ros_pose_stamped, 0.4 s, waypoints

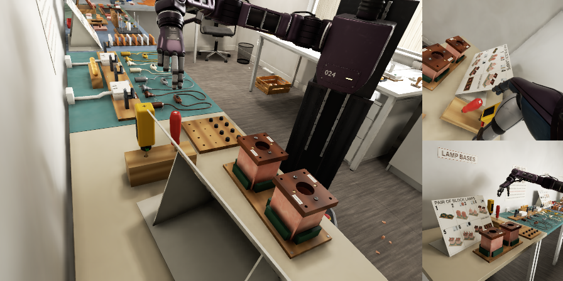R 603 -310 275, 3 -3 -100, 65 76 0, 81, tips 12 -11 103, 19 88 105, 5 89 105, -8 34 56, -18 33 50. Base. Camera 1059 112 519, -69 -44 -57, -59 80 10
pose: {position: {x: 0.6026, y: -0.3102, z: 0.2748}, orientation: {x: 0.347, y: 0.938, z: -0.009, w: 0.021}}
gripper: {position: 0.0806}
thumb: {thumb_x: 0.0124, thumb_y: -0.0108, thumb_z: 0.1031}
index: {index_x: 0.0194, index_y: 0.0877, index_z: 0.1048}
middle: {middle_x: 0.0055, middle_y: 0.0893, middle_z: 0.1055}
ring: {ring_x: -0.0082, ring_y: 0.0341, ring_z: 0.0555}
little: {little_x: -0.0181, little_y: 0.0327, little_z: 0.0501}
base: {forward: 0.0000, left: 0.0000, turn_left: 0.000}

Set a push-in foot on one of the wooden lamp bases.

pose: {position: {x: 0.6022, y: -0.3094, z: 0.2747}, orientation: {x: 0.348, y: 0.937, z: -0.007, w: 0.014}}
thumb: {thumb_x: 0.0124, thumb_y: -0.0102, thumb_z: 0.1036}
index: {index_x: 0.0197, index_y: 0.0886, index_z: 0.1046}
middle: {middle_x: 0.0055, middle_y: 0.0895, middle_z: 0.1054}
ring: {ring_x: -0.0082, ring_y: 0.0342, ring_z: 0.0554}
little: {little_x: -0.0180, little_y: 0.0327, little_z: 0.0500}
base: {forward: -0.0143, left: 0.1138, turn_left: -0.171}
